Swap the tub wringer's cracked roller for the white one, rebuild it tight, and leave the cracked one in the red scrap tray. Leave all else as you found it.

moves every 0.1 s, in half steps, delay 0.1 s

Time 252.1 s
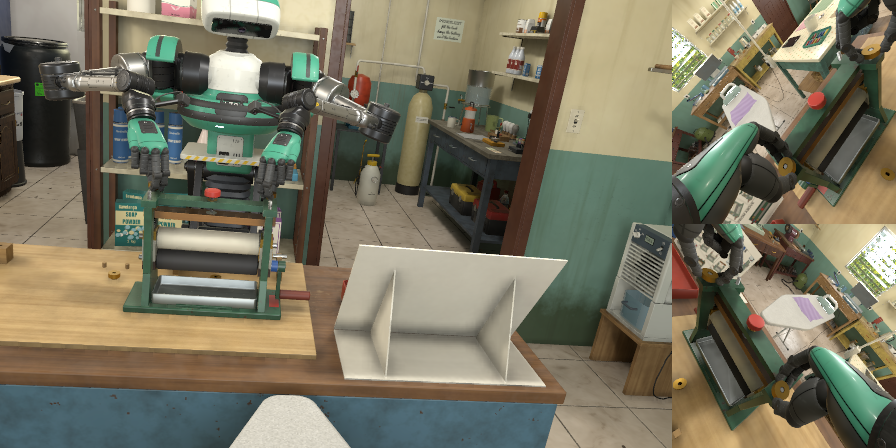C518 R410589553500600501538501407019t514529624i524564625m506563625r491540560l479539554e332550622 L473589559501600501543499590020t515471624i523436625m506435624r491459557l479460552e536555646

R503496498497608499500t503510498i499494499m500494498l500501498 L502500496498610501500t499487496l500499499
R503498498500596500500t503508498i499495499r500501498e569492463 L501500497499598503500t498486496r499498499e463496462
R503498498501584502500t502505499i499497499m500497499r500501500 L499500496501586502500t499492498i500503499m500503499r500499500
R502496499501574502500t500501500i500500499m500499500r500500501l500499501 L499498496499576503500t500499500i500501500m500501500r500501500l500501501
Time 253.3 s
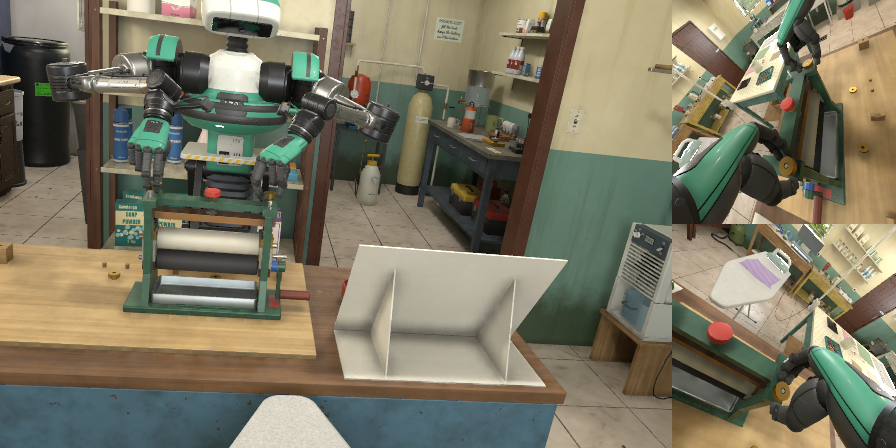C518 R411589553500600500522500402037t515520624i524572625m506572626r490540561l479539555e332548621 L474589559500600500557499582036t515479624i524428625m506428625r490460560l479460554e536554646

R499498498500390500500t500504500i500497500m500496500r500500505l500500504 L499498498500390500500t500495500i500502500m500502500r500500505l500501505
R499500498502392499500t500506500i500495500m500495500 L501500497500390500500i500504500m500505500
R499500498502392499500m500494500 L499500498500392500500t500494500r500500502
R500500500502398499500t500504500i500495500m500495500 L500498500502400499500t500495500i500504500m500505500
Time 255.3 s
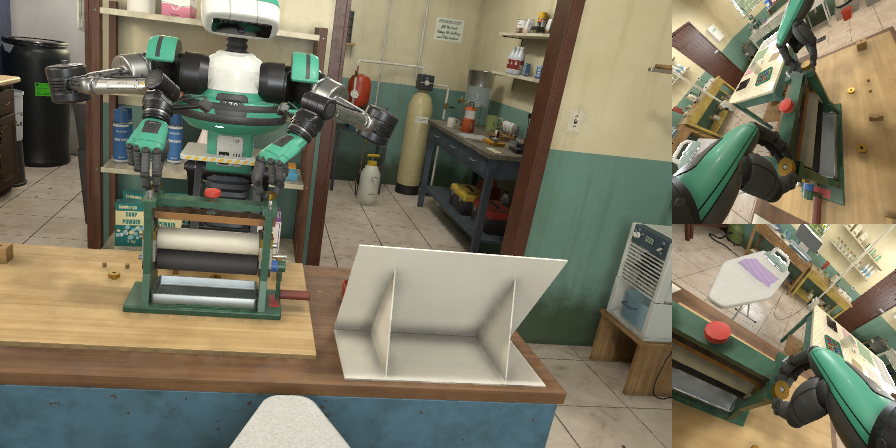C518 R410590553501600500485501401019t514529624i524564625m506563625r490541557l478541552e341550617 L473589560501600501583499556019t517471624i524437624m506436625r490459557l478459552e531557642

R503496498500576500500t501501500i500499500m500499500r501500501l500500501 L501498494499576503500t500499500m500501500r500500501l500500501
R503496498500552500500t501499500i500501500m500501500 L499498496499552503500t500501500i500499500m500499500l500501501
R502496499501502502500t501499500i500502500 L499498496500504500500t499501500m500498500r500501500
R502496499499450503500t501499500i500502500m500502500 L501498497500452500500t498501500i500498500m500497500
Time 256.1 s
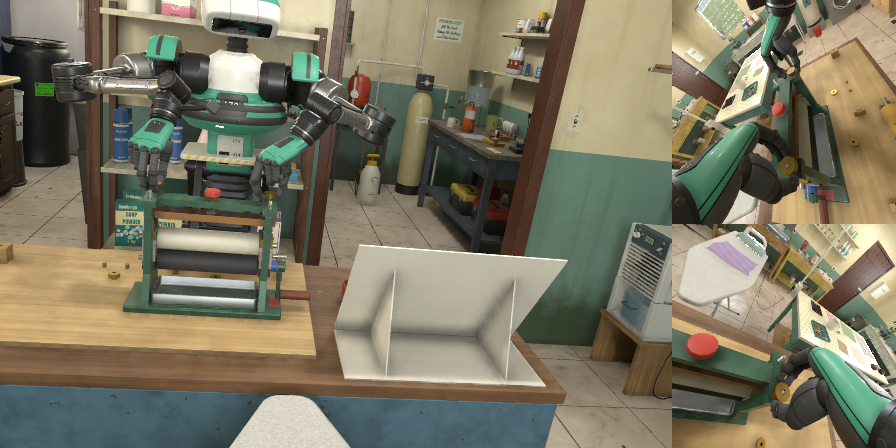C518 R411589552499600501512501401035t515521624i524571625m506571625r491540560l479540554e335549620 L474589559501600500565499576035t516478624i523428625m507429625r490460559l478460554e535555645

R497500499500388500500l500500503 L497498499499388503500m500498500
R498500497502390499500t500504500i500498500m500497500r500500505l501499504 L499500498501390502500t499496500i501502500m500502500r500499505l501501505
R499500496502392499500t500505500i500496500m500495500 L501500497500390500500t500494500i500505500m500504501
R501500497501392497500t500505500m500495500 L501500497502392499500t500494500i500505500
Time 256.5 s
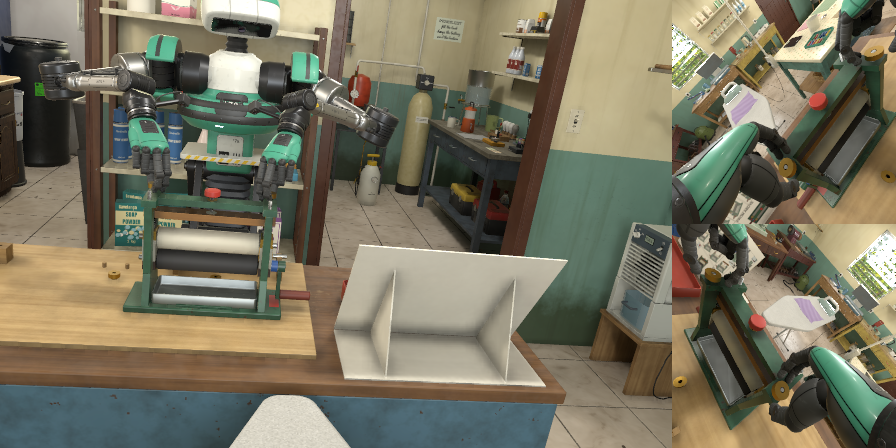C518 R410589552499600501577502436031t515524624i524570625m506570625r490540565l479539559e331550623 L473589559499600500495500600032t515476625i524428625m507430625r491460565l479461559e532557643

R502500499499400498500t500504500i500496500m500495500 L500500500502400499500t500495500i500505500m500505500e443498452
R500500500500410500500t500503500i500496500m500496500 L500500500502410499500t500500499i500505500m500505500
R500500500500422500500t500503500i500496500 L500500500502420499500t500496499i500501500m500502499l500500499
R501500502502430499500t500503499i500499500m500498499 L500502500503428498500t501489497i499503499m500503498r499500498l500500498
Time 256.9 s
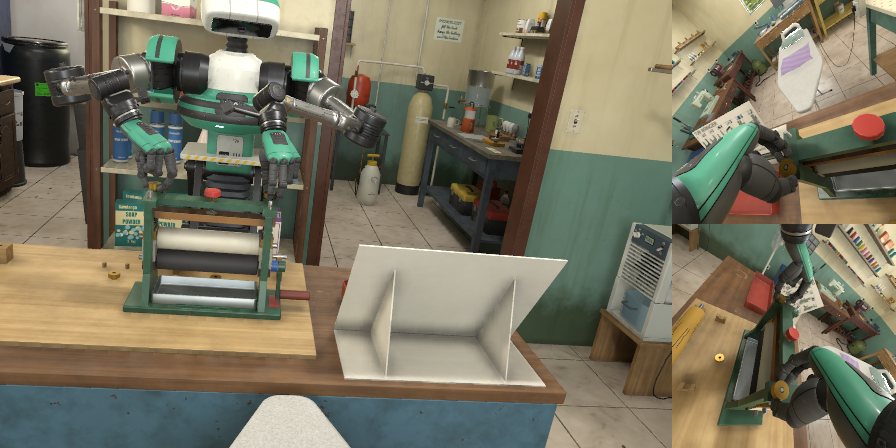C518 R411589552500600500600500494023t515527624i524566625m506565625r490540566l479539560e339552618 L473589559499600499437500578025t515474624i524434625m507435625r491460566l479461560e521558634

R501500502500452500500t501511497i499496499m500495498r500500498l500500498 L501502502503452498500t502482495i499506498m499506497r500500497l500500497
Rt501518495i499493498m500492497r500500497 Lt503481494i499507497m499507497r500500497
Rt500518495i499493498m500492497r500500497l501500497 L500500500502494499500t503481495i499507498m499508497r500500497l501500497
Rt499513496i499494498r500500497 Lt503482495m500508497r500500497
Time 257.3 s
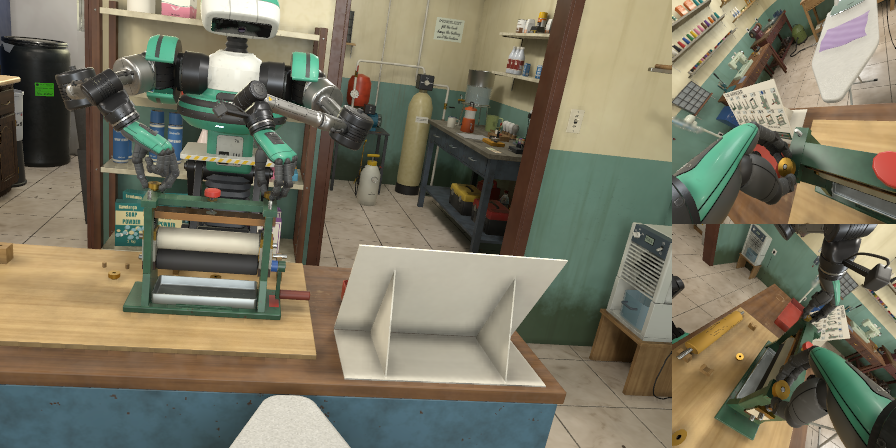C518 R410589552501600500599500515019t517530624i524565625m506564625r490540564l479539558e345552615 L473589559500600499423500563020t514471623i523436624m506435624r490460562l479461557e516558631

Rt499511497i499495499m499493498r500500497l501501497 Lr500500497l501499498
R502498499501510502500r500500497e491492504 L502500499502510499500r500500497l500500498
R501498497500532500500i500496499m500494498r500500497l500500498 L502500499502532499500l500500498
R501498497500560500500t499510497i500497499m500495498r500501497l500500498 L503500501503560501500e551494529
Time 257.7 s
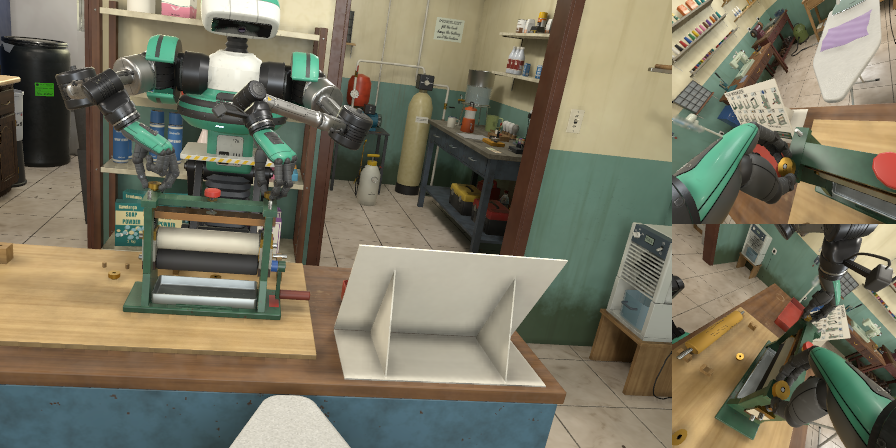C518 R411589552500600500600500507020t516529624i524564625m506564625r490540560l479540554e342551616 L473589559501600499428501569020t514471624i523436625m506436624r491460559l479461553e517558632

R501500497499588498500l500500498 L502500499503588501500r500499498l500499498
R501498497499604498500t499509498i499498499r500501498l500501498 L500500500500606500500
R499498498499610498500t499510497i499497499 L500500500500612500500
R501498497499610498500t499513497i499496499m500493498r499501499l500501499 L502500499501612502500t500483495r499498499l500499499
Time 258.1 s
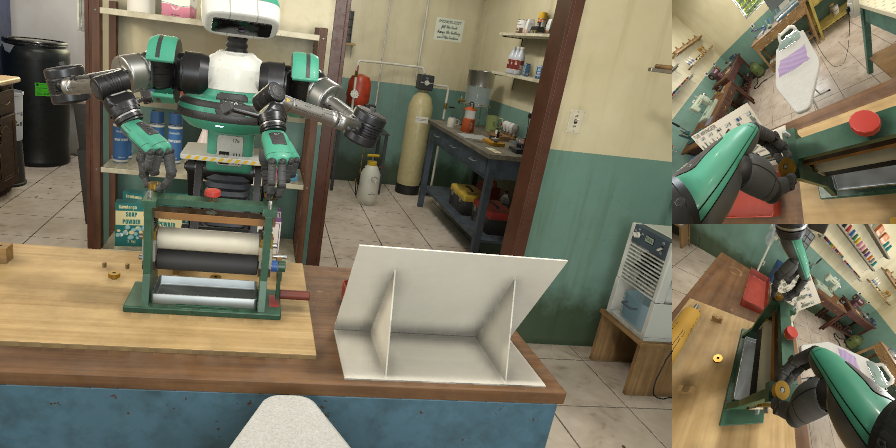C518 R411589553499600500583501444020t515529624i524564625m506564625r491541557l479540552e331550622 L473589559501600500485500599020t515470624i523435625m506436624r491459557l479460552e530558641

R501498497499610498500t500514496i499495499m500493497l500501499e495500503 L501500497501612502500e538492535
R501498497499612498500t500516496i499495499m500492497r499501499 L501500497500614500500
R501498497499614498500t501515496r500502499 L501500497498614501500
R499498496499616498500t501512497i500496499m500493498 L501500497499614503500
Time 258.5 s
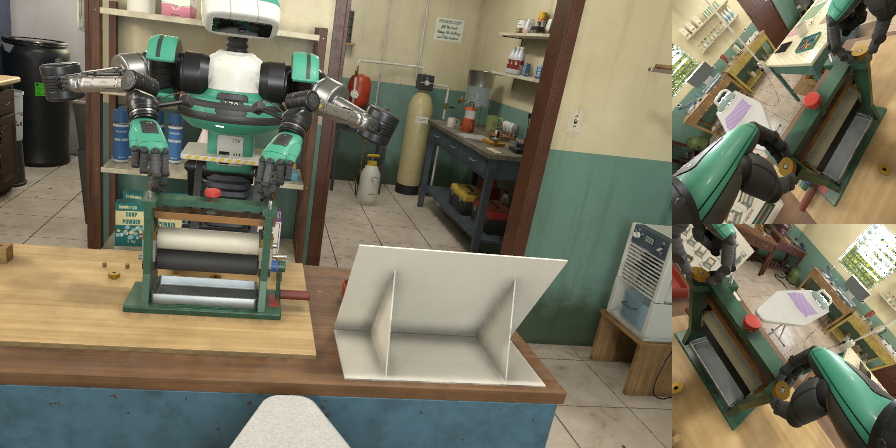C518 R411589553500600501522501402019t514529624i523563625m507564625r490542556l478541551e333550621 L473589559501600500558499582020t515471624i523436625m506436624r490458556l478459551e535557646

R499496496499606498500t501510497i500497499m500494498e568498461 L501500497499606503500
R499496498500594500500t501508498i500498499m500495498e569486463 L499500496499594503500t499486496i499506498m500506498r500499500
R499498498501580502500t501504499i499500500m500498499 L498500497501582502500t499494498i500503499m500502499
R499498498501568502500t501500500i500501500m499500500 L498498497501570502500t499500500i500499500m500499500r500501500
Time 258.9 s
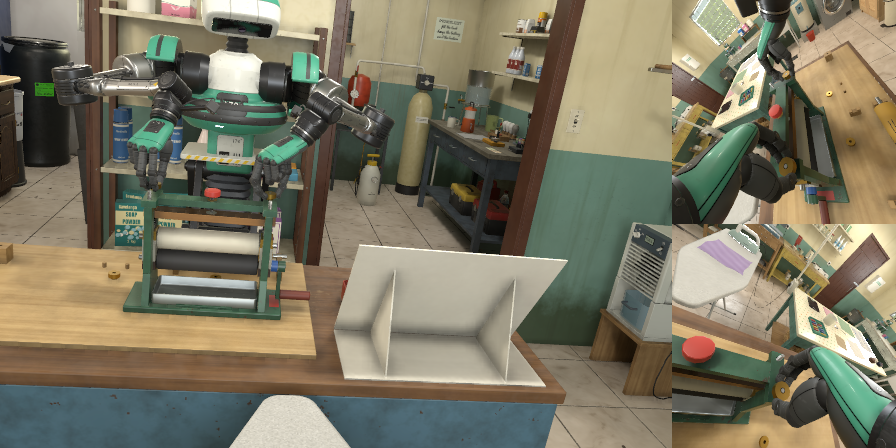C518 R411589552501600500463500407020t514528624i524563625m507565626r490543556l478541551e345549615 L474589559500600500593500536020t516471624i523435625m506436624r490457556l478459551e527557639

R499498498501528502500t501500500i500501500m500501500 L499498498500528500500t499501500i500499500r500501500
R498498501502476503500t501499500i500502500m500502500 L499500498500478500500t499501500i500498500m500498500
R498500501502428503500t501499500i500503501m500502500e441492523 L498500501500428500500t500502500i500498500m500497500
R497500502501400502500t500497500i500505501m500505500r500499501 L498498504500400500500t500505500i500496500m500495500l500500501
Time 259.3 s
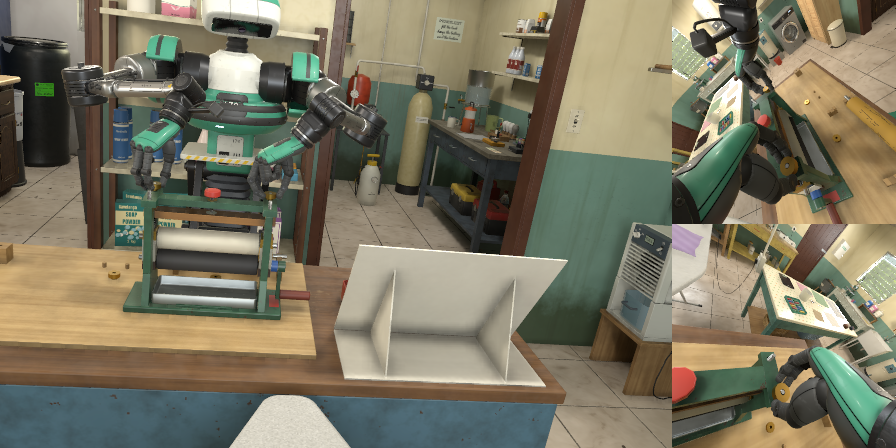C518 R411589552500600500464500407026t515525625i524566625m507567626r490543556l478541551e344549615 L474589558501600500593499537025t515473624i523433625m506434624r490458556l478459551e528557640

R497500502501386502500t500494499i500506500m500507499r500500503l501498503 L496498505499388503500t500506500i500495500m500494500r500502503l500501503
R495502503501384502500t500494500i500505500r500498505l500498505 L497498502499386503500m500495501r500501506
R498502501502386499500t500497500r500499503 L497500499499388503500r500501505l501502506e515486512
R499502498502388499500i500502500r500497504 L499498498500388500500i500499501l500500504
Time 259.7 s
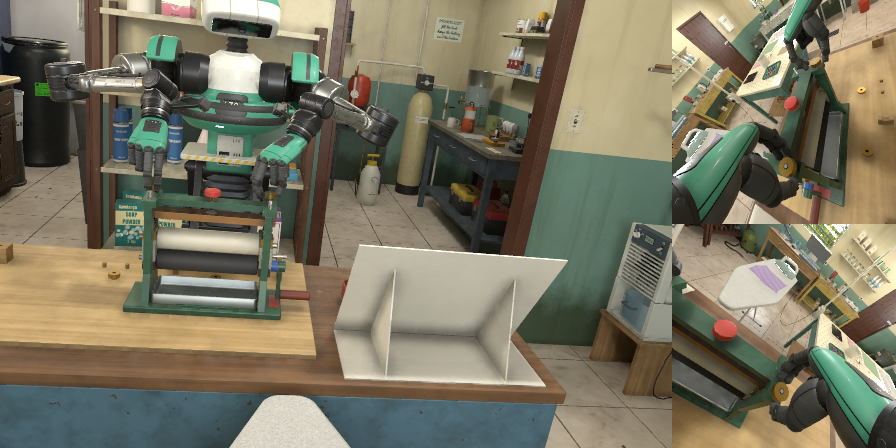C518 R411589553499600500540501408038t515519624i524572625m507573625r490541560l478539555e331549622 L473589559500600500541500591036t515479624i523428625m506428625r490460561l478460555e535556646

R499500498502390499500t500507500i500495500m500496501r500499506l501500504 L499500498500390500500t500495500i500503500m500504500r500500505l501501505
R499500498500390500500t500506500i500495500 L499500498500390500500i500504500m500505500
R499500498501394497500t500505500i500495500m500495500 L500500500500394500500i500505500m500505500
R502502499502404499500t500504500i500496500m500494500l500500501 L500498500502404499500t500497500i500504500m500505500
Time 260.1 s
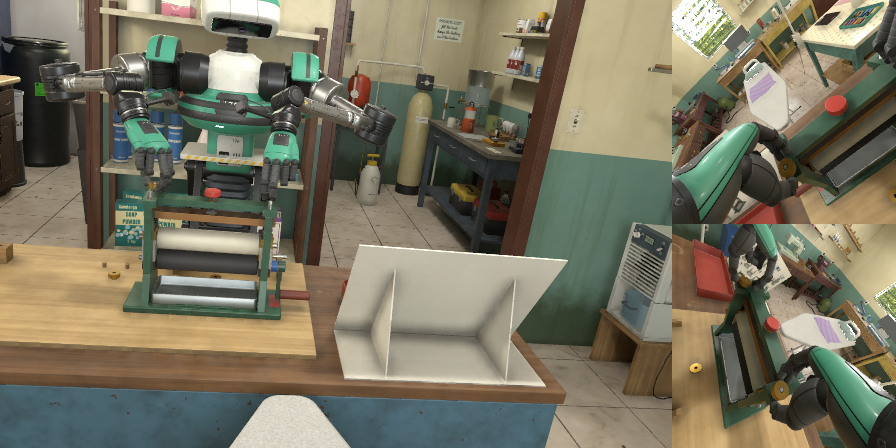C518 R410589552499600500591501459028t515525624i524567625m507569626r490540566l479539559e333551621 L473589559499600499469500595028t515474624i523432625m506432625r490460566l479461560e529556640

R500500500502416499500t500504500e552500470 L500500500502416499500t500497500i500504500
R501500502502426499500t500502499m500499499 L502500499503424498500t500497500
R501498502500450500500t501510498i499494499m499496498r500500498l500500498 L501500502503448498500t500496499m500502499r500500499l500499499
R501500502500498500500t501516495i499490497m499493497r500500497 L499500503502498499500t501488497i499504499m500505498r500500497l500500498e498494497
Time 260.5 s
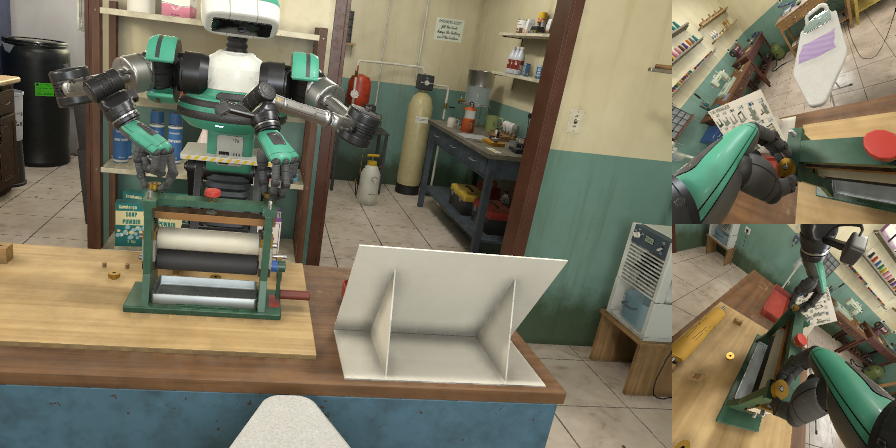C518 R411589552500600500600500506022t515528624i524566626m507565625r490540566l479539559e343551616 L473589559500600499429500570023t515473624i523435625m506435625r490460566l479461560e518557632

R500498500500548500500t501518494i499490496m499492497r500500497l501500497 L501500502502548499500t502482494i499507497m500509496l501500497e539492522
R499500503500588500500i499489497m500494498r500500497 L501498502502586499500r500500497l501500497
R501498502499606498500t502514496i498490498m500495499r500500497l501501498 L501498502500606500500t501482495i500507498m500510497r500500497
R501498502499610498500t503514496r500500497l501501498 L501498502500612500500t500483495r500500497l500500497
